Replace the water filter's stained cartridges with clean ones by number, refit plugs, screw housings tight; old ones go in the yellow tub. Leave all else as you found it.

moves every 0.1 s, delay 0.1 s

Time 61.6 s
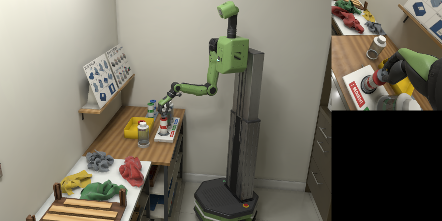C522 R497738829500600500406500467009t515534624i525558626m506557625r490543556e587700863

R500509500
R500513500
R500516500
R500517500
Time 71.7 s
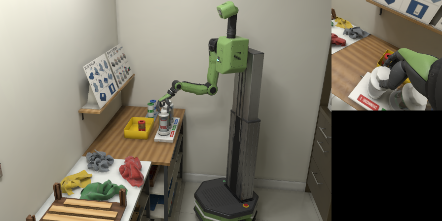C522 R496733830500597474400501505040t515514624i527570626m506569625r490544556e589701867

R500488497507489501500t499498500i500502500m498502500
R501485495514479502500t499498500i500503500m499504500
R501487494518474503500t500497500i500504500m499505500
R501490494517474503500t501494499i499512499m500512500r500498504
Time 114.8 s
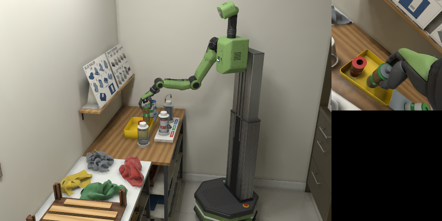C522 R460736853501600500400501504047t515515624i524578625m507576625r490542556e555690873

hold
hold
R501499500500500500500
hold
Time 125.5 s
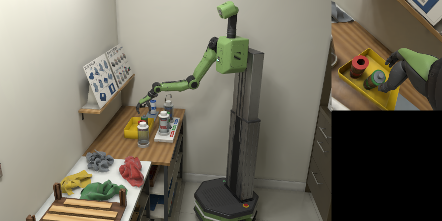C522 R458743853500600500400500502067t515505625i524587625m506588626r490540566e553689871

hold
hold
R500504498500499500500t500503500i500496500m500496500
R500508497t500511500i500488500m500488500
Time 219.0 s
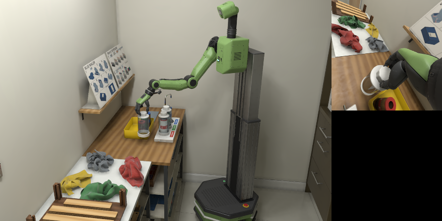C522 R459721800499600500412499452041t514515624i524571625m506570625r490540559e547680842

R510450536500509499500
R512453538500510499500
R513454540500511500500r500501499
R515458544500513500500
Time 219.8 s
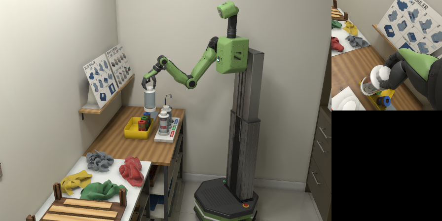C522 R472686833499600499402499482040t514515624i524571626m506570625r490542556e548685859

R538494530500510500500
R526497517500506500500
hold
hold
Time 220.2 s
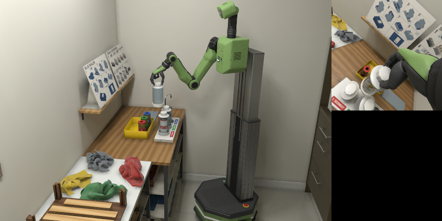C522 R486683845499600500400499496040t514515624i524571626m506570625r490543555e554689869

hold
hold
B500500499
B500500489
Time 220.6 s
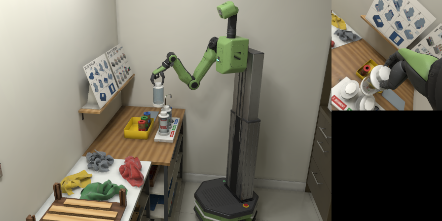C522 R486683845500600500400500497040t514515624i524571626m506570625r490543555e554689869

B500500471
R500500501 B500500453
B500500444
B500500448
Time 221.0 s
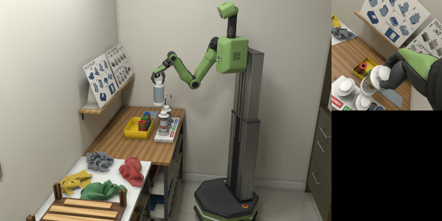C522 R487683855500600500400500504040t514515624i524571626m506570625r490543555e556689874

R501499501500500500500 B500500462
R501499498t505537490i497480494 B500500483
R500499497
R499499497
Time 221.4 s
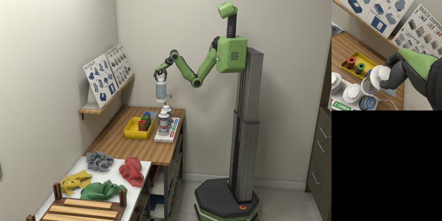C522 R491683872500600500401500515041t515515624i524571626m506570625r490543555e562689882

hold
hold
hold
hold
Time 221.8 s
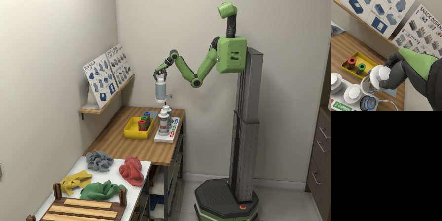C522 R491683870500600500401500515041t516515624i524571626m506570625r490543555e561689882

hold
R500501515500508500500
R501504532500516500500
R509509543500521500500
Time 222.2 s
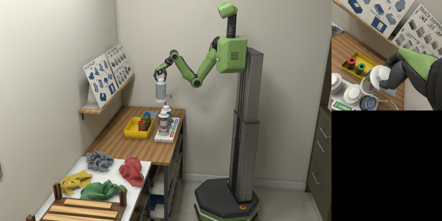C522 R490683872500600500402500518041t516515624i524571625m506570625r490543555e562689883

R520515542500522500500
R532523528500515500500
R538532512500507500500t502537489m500483494
R530542502500499500500
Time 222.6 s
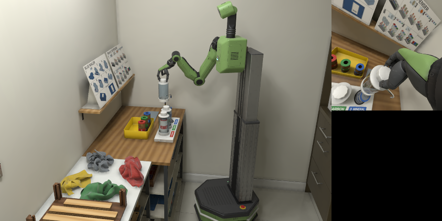C522 R498690888500600500410500544041t516515624i523571626m506570625r490543555e571690898

R516549500500495500500
R506553500500493499500
R501552500500493499500
R500544499500493500500
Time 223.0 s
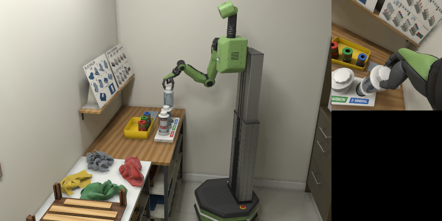C522 R506709888500600500409500540041t515515624i524571626m506570625r490543555e590695902

R500532498500495500500
R501517498500497500500
R500506499
hold
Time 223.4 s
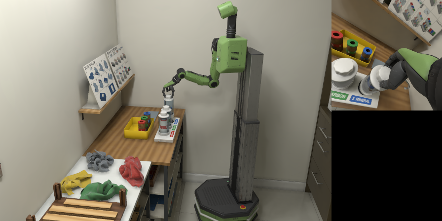C522 R506723888501600500406500534041t515515624i524571626m506570625r490543555e597696901

hold
hold
hold
hold
hold
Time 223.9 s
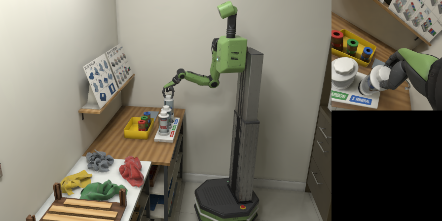C522 R506724888500600500406500533041t515515624i524571626m506570625r490543555e598696901

R500499499
hold
hold
hold
R500505502498502501500
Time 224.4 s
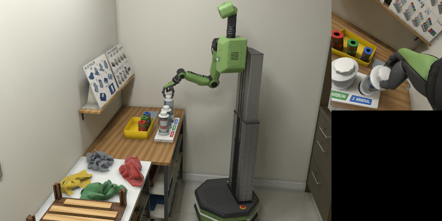C522 R506724888500600500406500533041t515515624i524571626m506570625r490543555e597696901

R500512504497504501500
R501516503
R500516501499499501500
R500514499
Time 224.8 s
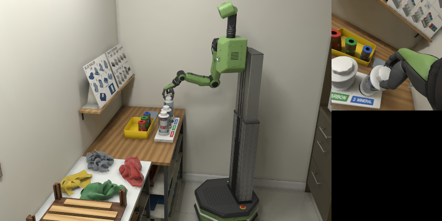C522 R506729889499600498407500536041t514515624i524571626m506570625r490543555e599696901

R501511499500498500500
R500508499
R500506500
R500503500
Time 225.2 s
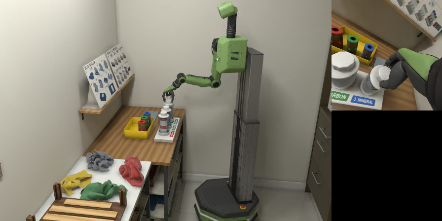C522 R506733889499600497406500534041t515515624i524571625m506570625r490543555e601696901

hold
hold
R502502502493510502500t505547482i497475491m499478490
R503501504486521506500t506550481i497473491m499477490
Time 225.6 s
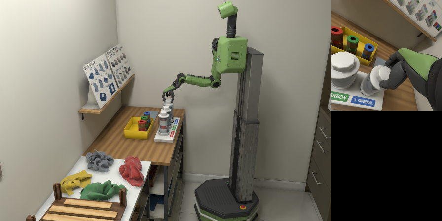C522 R506733889499600497406500535041t514515624i524571625m506570625r490543555e601696900

R504501505481527509500t507550480i497473490m499476490
R504500505480526509500
R503497503487517506500
R502493501
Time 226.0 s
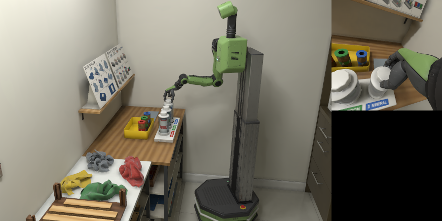C522 R506733890482595475424503565040t513514624i525570626m506570625r490543555e605695904

R501492500
Rt507551479i496476491m499476489
hold
hold
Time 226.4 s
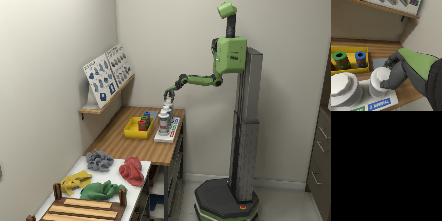C522 R506733890482595474425503566040t512514625i525569625m506569625r490543555e606695906

R501493499t504528494i497488496m500488495
R501492498501498500500t501500500i499500500m501500500
R500488496509489496500t500498500i500501500m500502500
R498485494517479492500t500497500i500503500m500503500
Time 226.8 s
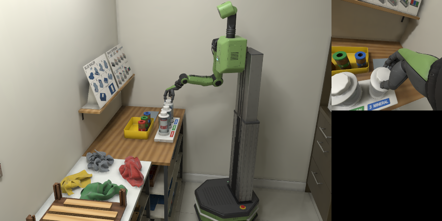C522 R506732890483596476424503565042t512513625i525570626m506569625r490543555e606694906

R498487492520473490500t500496500i500503500m500504500
R498490492518474491500t501496499i500507500m500508500r500499503
R498494494511483495500t502492499i499514500m500515500r500498506
R499498498504493498500t502487500i499521500m500521500r500497507
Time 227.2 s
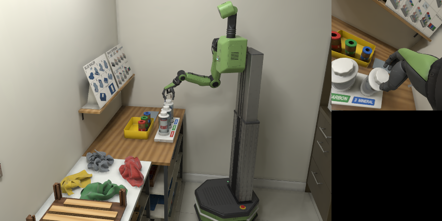C522 R506727888499600499406500535052t513509624i525576626m506576625r490542557e600696901

Rt502484500i499522500m500522500r500498506
Rt501490500r500500505
R500500500
Rr500500502
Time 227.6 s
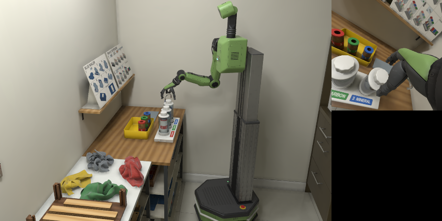C522 R506727888500600500405500532092t515493624i524600626m506599625r490540565e599696901

hold
R500500500500500500500
hold
R500500500
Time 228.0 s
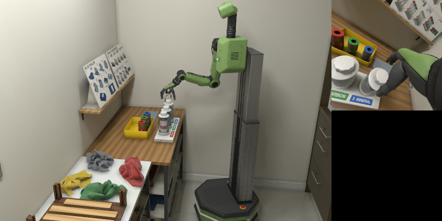C522 R506727888500600500405500532092t515493624i524600626m506600625r490540566e599696901

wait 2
Ri499500499m500499500
Rt500499500i497502499m499486499
Rt500497500i494504499m499458484
Rt501495499i493505499m500448461
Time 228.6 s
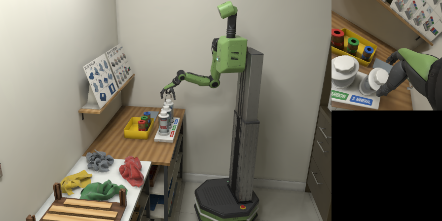C522 R506727888500600500405500532091t515493624i523600625m506597625r490540566e599696901

Ri494503499m501462454
Rm501484465
Rt500499500
hold
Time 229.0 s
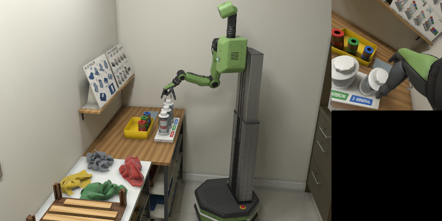C522 R506727888500600500405500532072t515488623i516605624m506545579r490540566e599696901

hold
R501500501t500512501i500492501
R503501502500500501500t500506502i500494502
R504501502t500515503i500486503m500500498r500500498
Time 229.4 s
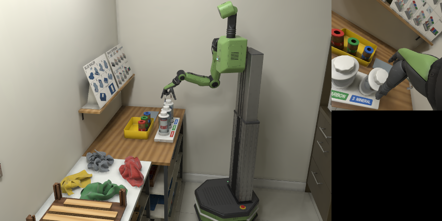C522 R506727888500600500405500532069t515489623i515603624m506543574r490540566e599696901

R505502503500501501500t500502500i500495500m501500500r500501500
R505502503500501501500r500500501
R505502503499501502500t500497498m500500501r500500501
R505501502t500502500i500498500
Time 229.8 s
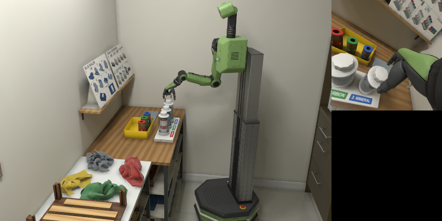C522 R508728890499600500406499533055t515499625i515593626m507543574r490540566e601696903

R506501502500500502500t500516501i500484501m500500498r500500498
R506501502t500501500i499500500m500500501r499500500
R505502502500500501500i500505499m500500501r500500501
R504501502m500500501r500500501
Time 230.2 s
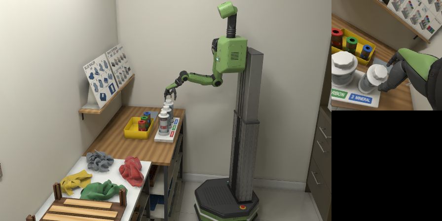C522 R510728891496600499406496533042t515507625i515585626m506543573r490540565e605695905

R503502501499500501500
R505510501499499501500
R506520501500497500500
R506523499500496500500
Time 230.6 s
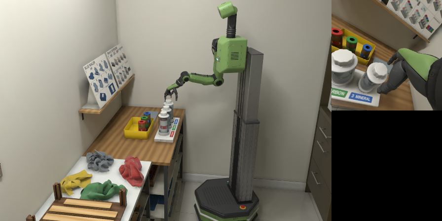C522 R512730891495600499406495533054t515499624i515594625m506543574r490540566e608694906

R506520497500496500500
R509512500499497501500
R513509503499499502500i501498501
R517508503499497502500i500494502
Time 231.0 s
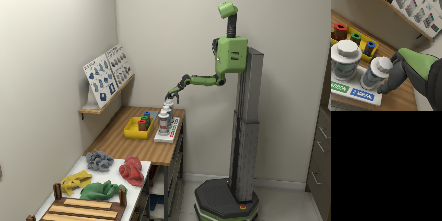C522 R514736891493600498404493528057t515499624i515599624m506543574r490540566e612694906

R521507501500495502500i500491502
R523507497502492502500i501488503
R521506492503490502500i503485503
R514506490502493501500i504483504
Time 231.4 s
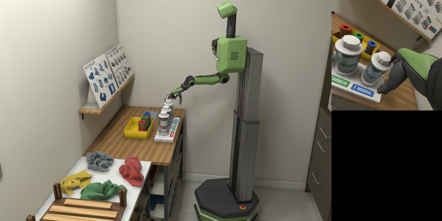C522 R520737892487599497403488522059t515499624i512603623m506543574r490540566e621690912

Ri506482504
Ri506482504
R503507492i507483503
Ri507485502
